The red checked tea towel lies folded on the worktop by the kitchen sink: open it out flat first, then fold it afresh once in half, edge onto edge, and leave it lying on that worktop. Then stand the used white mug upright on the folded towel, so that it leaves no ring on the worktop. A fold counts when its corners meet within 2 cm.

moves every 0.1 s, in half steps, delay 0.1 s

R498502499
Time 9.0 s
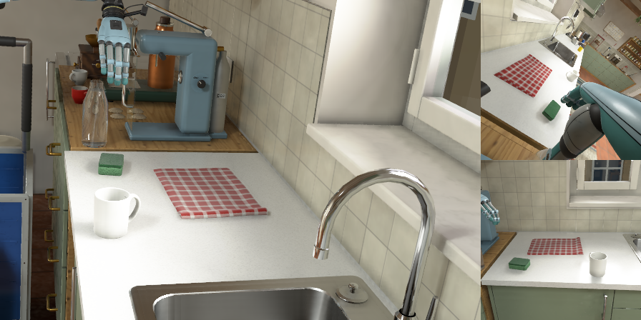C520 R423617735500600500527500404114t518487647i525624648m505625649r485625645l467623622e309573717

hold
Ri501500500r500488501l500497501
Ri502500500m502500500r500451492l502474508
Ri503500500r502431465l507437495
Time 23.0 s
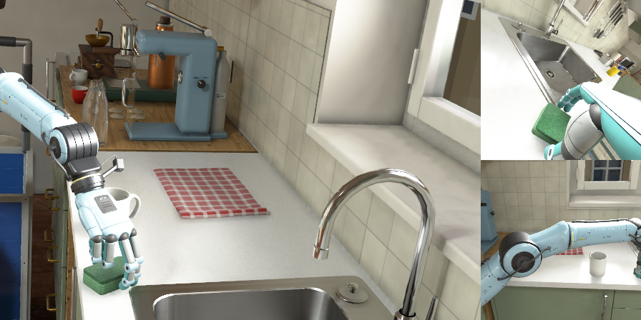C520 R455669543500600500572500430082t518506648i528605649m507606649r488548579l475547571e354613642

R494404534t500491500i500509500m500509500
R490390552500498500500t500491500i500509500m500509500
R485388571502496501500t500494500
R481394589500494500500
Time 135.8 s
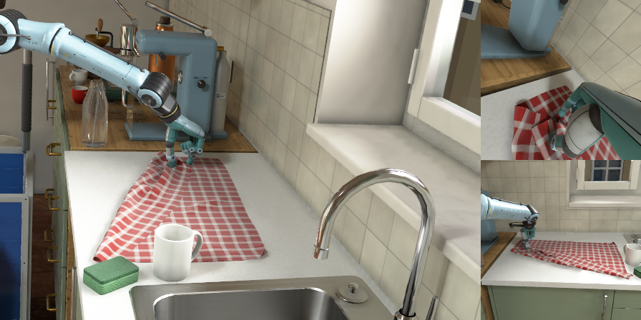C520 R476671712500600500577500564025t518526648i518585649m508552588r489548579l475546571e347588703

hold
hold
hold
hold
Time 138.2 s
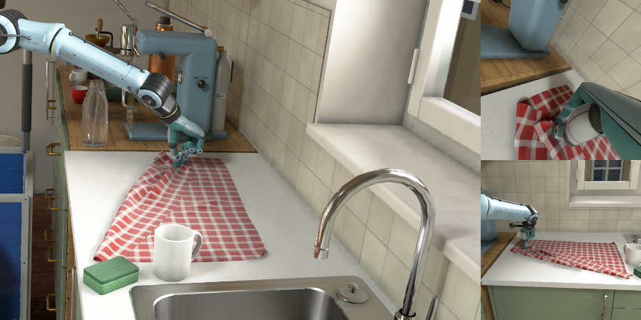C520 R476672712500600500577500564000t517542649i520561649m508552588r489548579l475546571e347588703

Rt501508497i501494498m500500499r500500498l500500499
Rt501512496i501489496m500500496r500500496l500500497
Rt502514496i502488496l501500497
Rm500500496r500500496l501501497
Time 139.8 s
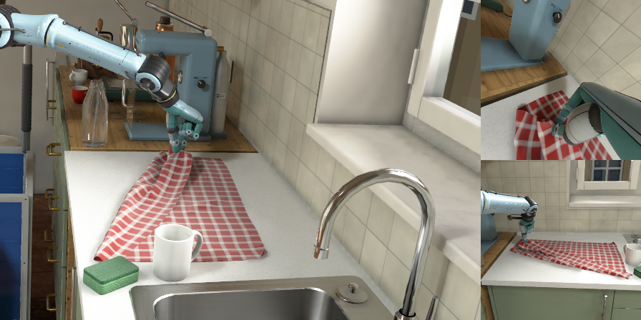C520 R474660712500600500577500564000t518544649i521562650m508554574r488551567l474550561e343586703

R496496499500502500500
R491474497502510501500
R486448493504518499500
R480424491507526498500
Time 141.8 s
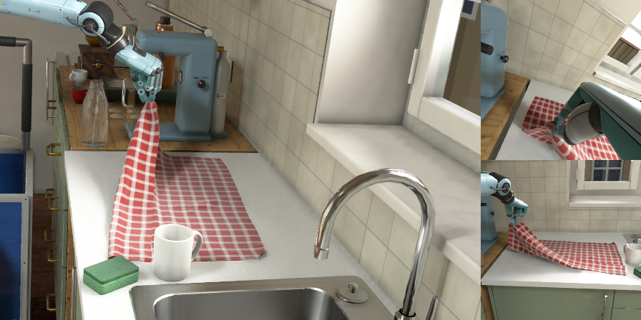C520 R449625709511598517599490496000t518544649i521562650m508554574r488551567l474550561e300574709

hold
hold
hold
R494502498500502500500
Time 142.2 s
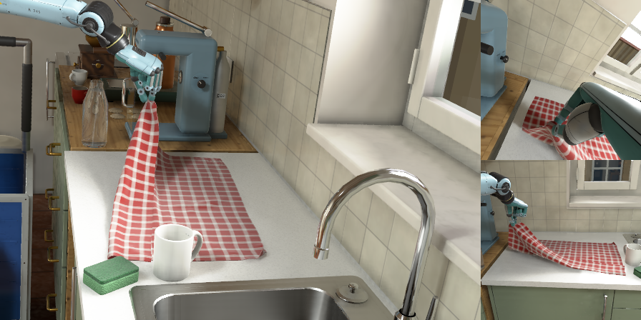C520 R449625709511598517599490496000t518544649i521562650m508554574r488551567l474550561e300574709

R473510499503512497500
R449516501506522496500
R423522502507534492500
R409524503507540492500
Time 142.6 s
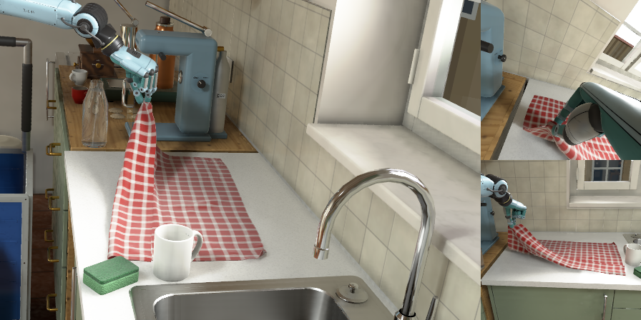C520 R443626709514597518598488486000t518544649i521562650m508554574r488551567l474550561e292574710

R403528503508542490500
R401530502508542490500
R404534501510542491500
R406536502509542493500
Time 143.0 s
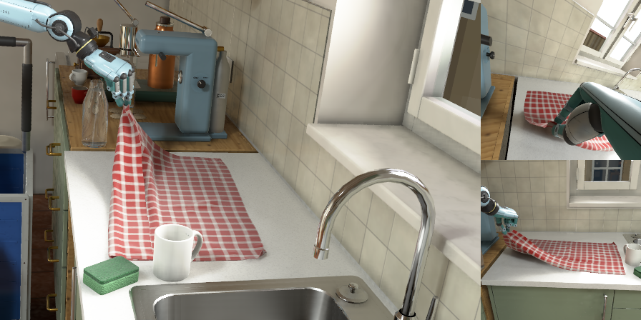C520 R428631710524595518591484463000t518544649i521562650m508554574r488551567l474550561e273576711

R412540502507540492500
R418544502506538494500
R427550501504534495500
R434554501501530496500
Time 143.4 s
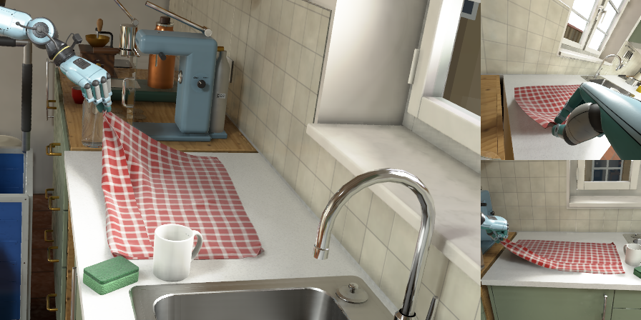C520 R415638710532593516580482443000t518544649i521562650m508554574r488551567l474550561e258580708

R440560502501526496500
R444564501499524496500
R447566500501522496500
R447566500499522496500
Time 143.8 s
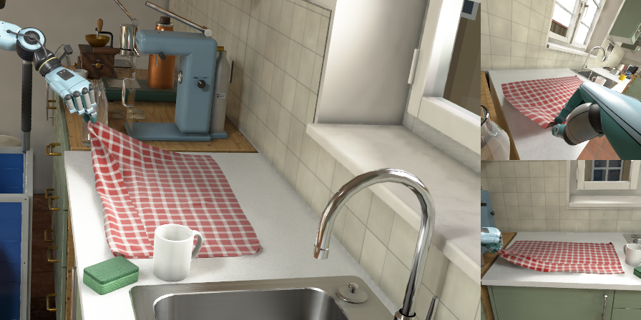C520 R407646710536593511572480434000t517544649i521562650m508554574r488551567l474550561e253583705

R451560499501520496500
R458552500501518498500
R473534499501512498500
hold
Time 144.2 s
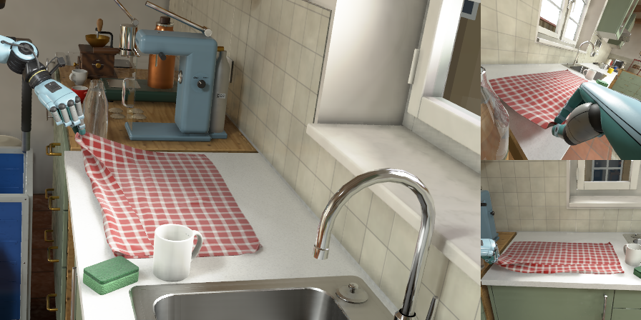C520 R400656710539592508564479426000t517544649i521562650m508554574r488551567l474550561e249587700

hold
hold
R498502499499500502500
hold
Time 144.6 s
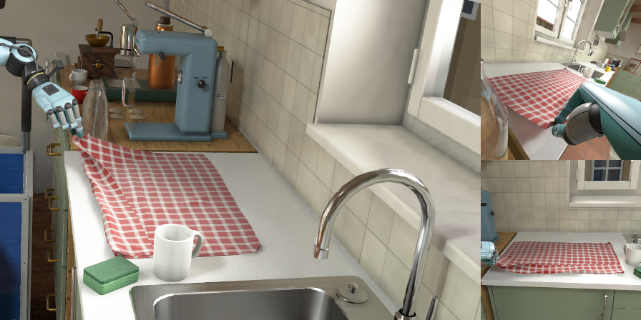C520 R399657710539592507563479425000t517544649i521562650m508554574r488551567l474550561e248588699

hold
hold
R496500499
hold
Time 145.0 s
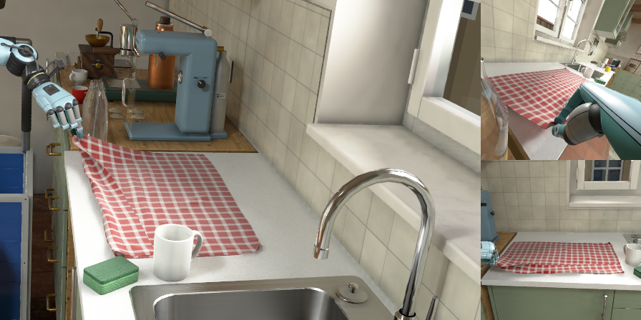C520 R399657710539592507563479425000t517544649i521562650m508554574r488551567l474550561e249588699

R494508500495498496500
R486522503484494492500
R479536505473488486500e516506478
R476542506468486484500
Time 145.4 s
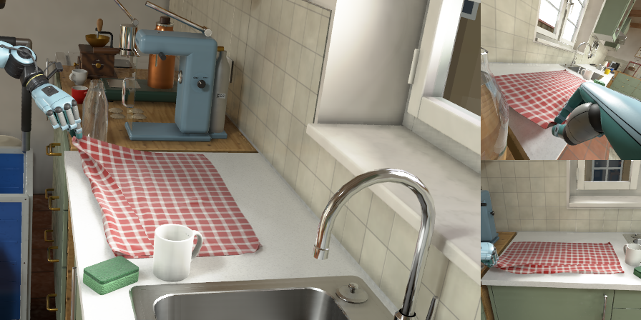C520 R398659710541591503563474427000t517544649i521562650m508554574r488551567l474550561e248588698

R479536505471488485500
hold
hold
R498504499498498499500
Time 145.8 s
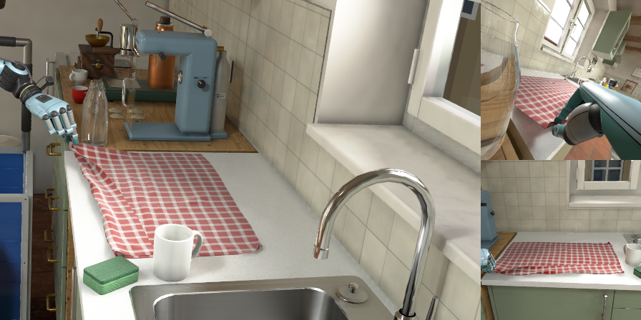C520 R396664710547588492565459436000t517544649i521562650m508554574r488551567l474550561e247591692

R498502499
hold
hold
hold
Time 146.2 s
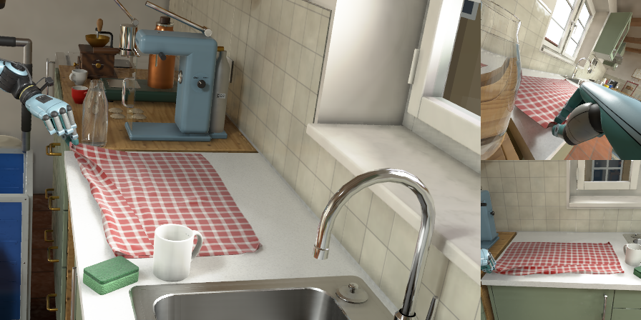C520 R396664710547588492566459436000t517544649i521562650m508554574r488551567l474550561e247592692

hold
Rt501514496i501487495
Rt501507497i500495498m500499503r500499502l501499502
Rt501493499i499511500m500498508r500499505l501499504
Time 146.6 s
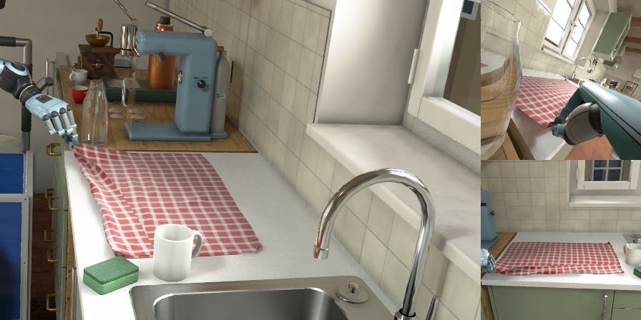C520 R396664711547588492566459436000t517544649i520562650m508553575r488551567l474549561e247592692

Rt501483500i498521500m500499508r500496508l501496507
Rt501482500i498523499m500500506r500498509l501498507
Rt500489500i499513499r500499506
Rm500500503l500500503
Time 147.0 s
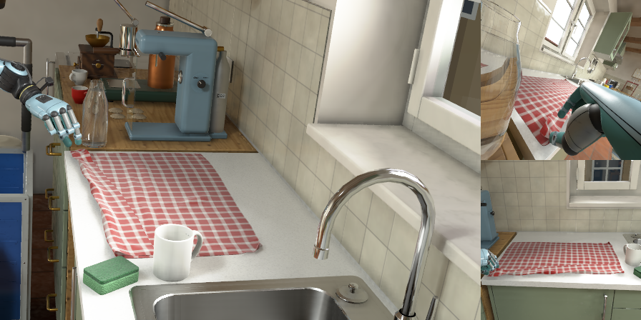C520 R396664711547588492566459436023t518527648i518584649m508552584r488548577l475546569e247592692

Rr500500501
Ri500500501m499500503r500500501
hold
Rm500500502
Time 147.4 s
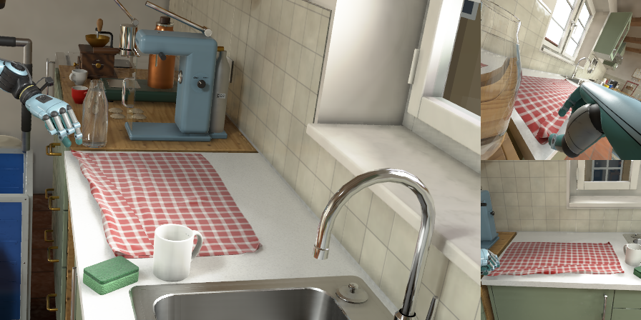C520 R396664711547588492566459436025t518527648i518585650m507552587r488548578l474546571e247592692

hold
hold
R512474491502504505500t500497500i500503499
R528450482504510512500t500493500i500506499
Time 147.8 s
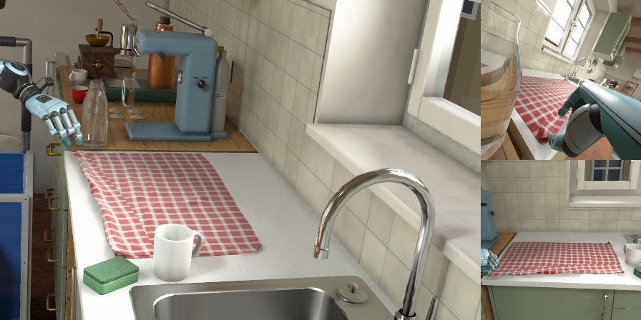C520 R396663710547588492566460436025t518526648i518586649m508552588r488548579l474546571e247591692

R561440467507516517500t500490500i499509500
R590452452508520520500t500489500i499510500
R615474442508522520500t500489500i500511500
R628490434508522520500t500489500i500511500
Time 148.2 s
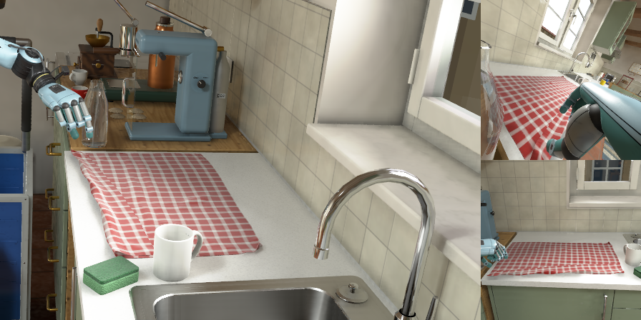C520 R408655704536593492563470428045t518513648i518598649m508552588r488548579l474546571e259583702

R632500431508522520500t500489500i500511500
R634502430507524517500t500489500i500510500
R634502430507524517500i500507500
R636504430507524517500
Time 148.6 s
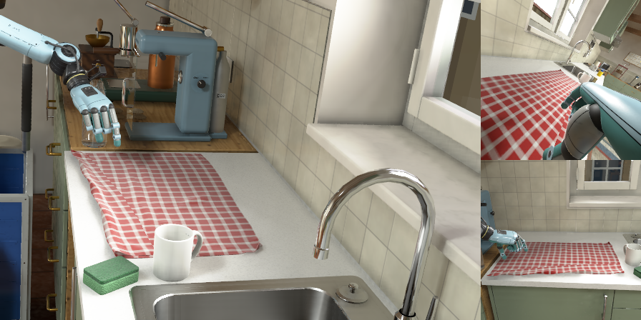C520 R426655694526596493557479421063t518501648i518611649m508552588r488548579l474546571e279578709

R636504430507524517500
R636506430505524517500
R634506430505524517500
R633510431505522517500
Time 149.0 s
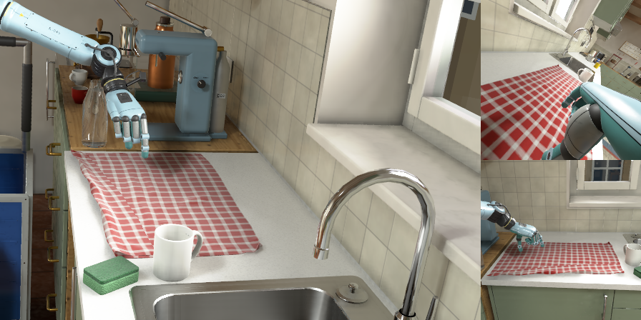C520 R451655682513599494546489412066t518498648i518613649m508552588r488548579l474546571e315578710

R630518428505522515500
R627530427506522513500
R623540425507520509500
R618546428505520508500
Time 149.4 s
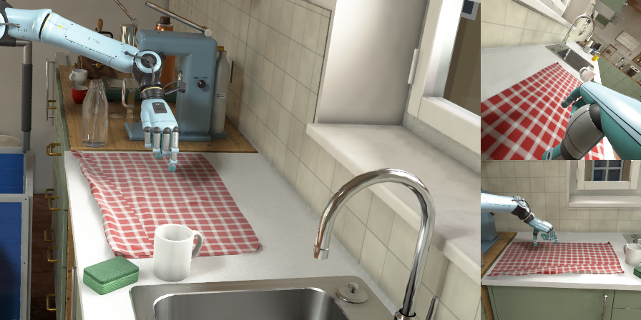C520 R469658672505600497537495407066t518498648i518613649m508552588r488548579l474546571e337584707

R606548436506516506500
R588548445504514506500
R555548465
R528546480
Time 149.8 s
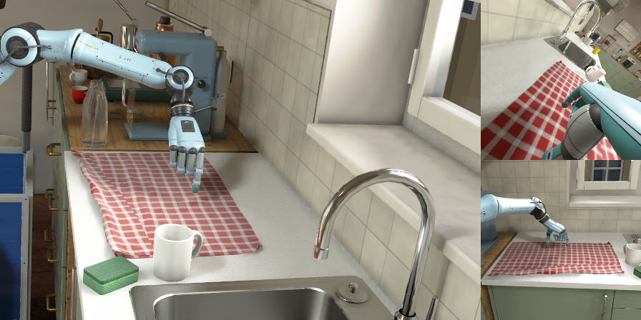C520 R487667661500600500528501404066t518498648i518613649m508552588r488548579l474546571e364598701

R507540492498502499500
R501532498
R498520499
hold
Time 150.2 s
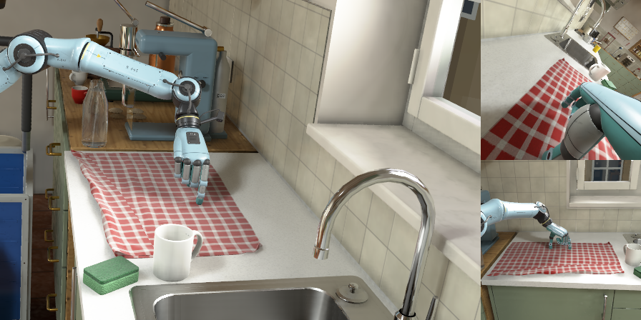C520 R489672660500600500527500404066t518498648i518613649m508552588r488548579l474546571e366600701

R496504499
hold
hold
hold
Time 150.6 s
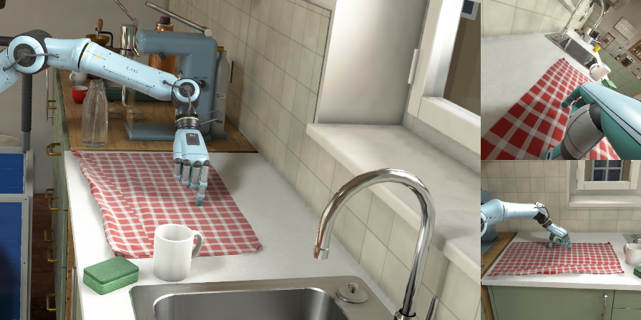C520 R488673660500600500527500404067t518498648i518613649m508552588r488548579l474546571e366600701

R508504503
R519506505
R531506507
R536504507t501500500
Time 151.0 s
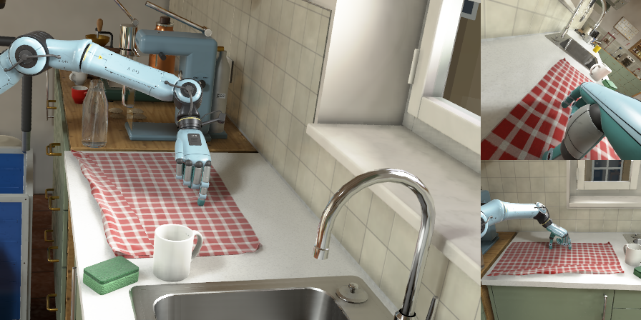C520 R490673661500600500527500404067t517498648i517613649m508552588r488548579l474546571e367600701

R540504508t502500500
R542504509i501500500
R542504509
R542504509501502498500
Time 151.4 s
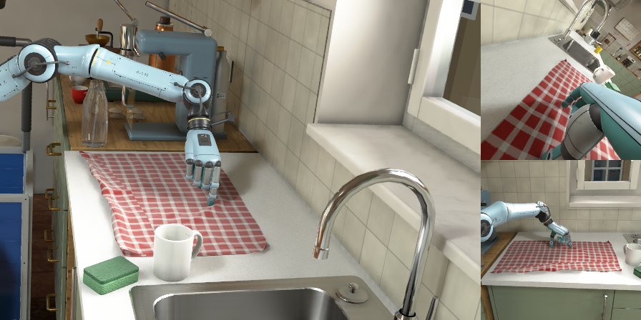C520 R498673662499600500527500404068t517498648i518613649m508552588r488548579l474546571e374606701

R540504508
R535504509t502501500
R525504507
R513504505500500500500
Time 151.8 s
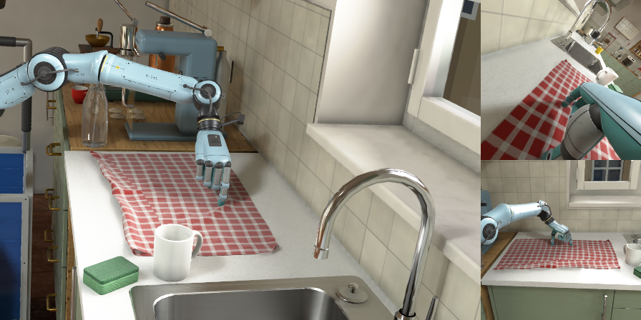C520 R503673663500600500526500403067t518498648i518613649m508552588r488548579l474546571e379610701

Rt501501501
Rt501501501
hold
Ri500499501
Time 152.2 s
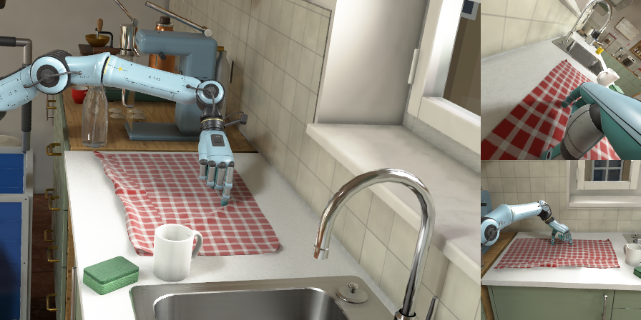C520 R505673664500600500526500404067t518499648i518613649m508552588r488548579l474546571e381612701

hold
R495490496499502496500t500502500i500495500
R490462486502506490500t500505500i500492500
R480442461504514484500t500508500i500490500
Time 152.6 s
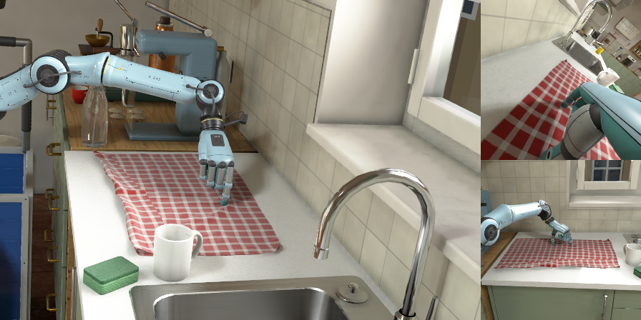C520 R505672663501600500526500403063t518500649i518610650m508552588r488548579l474546571e381612701

R466436428503522480500t500509500i500490500
R457452397501528479500t500509500i500490500
R450470375499532478500t500509500i500490500
R447478364499534478500t500509500i500490500
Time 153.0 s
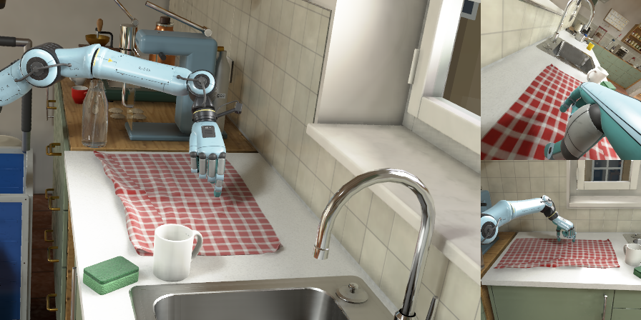C520 R501663652511599501514499401046t518511649i518597650m508552588r488548579l474546571e375607698

R446484361499536478500t500509500i500490500
R447484359497536478500t500509500
R446486361497536480500t500510500i500494500
R447488359497536480500t500506500i500497500
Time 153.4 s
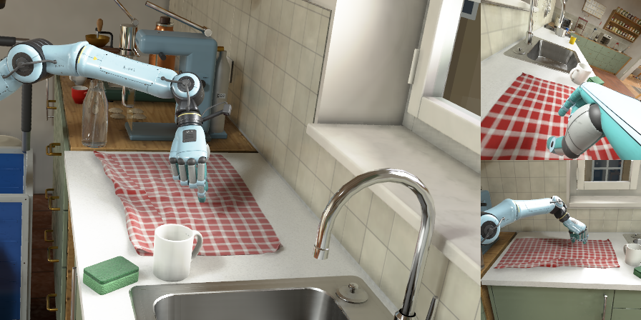C520 R493660629523597497494498400029t518522649i518586650m508552588r488548579l474546571e369603690

R446488361499536478500t501514497i502482496m500500498r500500498l501501499
R447492364499536480500t500501499i500497499m499500500r500500501l501500500
R450504369498536482500t499501500m500500501r500500501
R453520379497534486500t500507499i500495499m500500499r500500499l500500499
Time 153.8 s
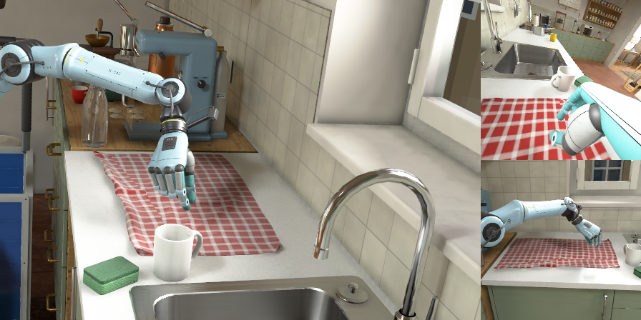C520 R485658607533594491474500403015t518531647i519576648m507552588r488548578l475546570e366603682

R454534386497534490500t500499501i499502501m500500501r500500499l500500501
R458538400496530494500t500502500i499500500m500500501l500500501
R465538415497526497500t500496501i499506501r500500501l500500501
R476530438497520497500t500498500
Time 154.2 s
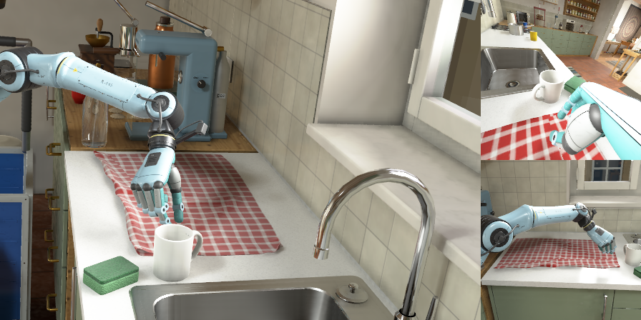C520 R478663587536592483456501410015t518533648i518578649m508552589r488548578l475546571e367607673

R485516465
hold
hold
hold
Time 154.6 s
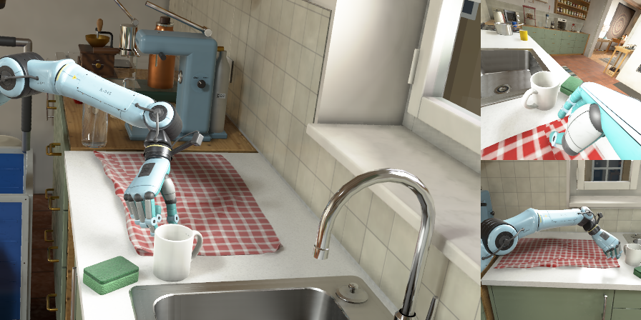C520 R476665582536591480451500413018t518531648i518580649m508552589r488548579l474546571e367609671

R494520504500498500500
R492538505500496500500
R492546505
R494538504
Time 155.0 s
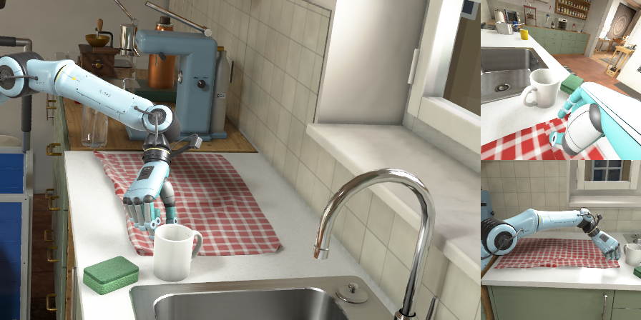C520 R476670583536591481452500412018t518531648i518580649m508552589r488548579l474546571e367609672

hold
R497508501
hold
hold
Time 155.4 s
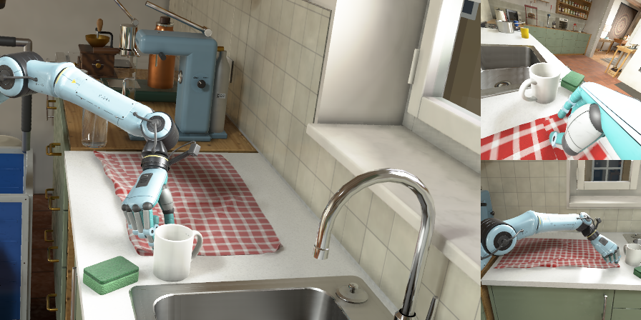C520 R476672583536591481453500412018t518531648i518580649m508552589r488548579l474546571e367609672

Rt500504500i500497500
Rt500505500i500496500
Ri500496500
Rt500504500i500496500
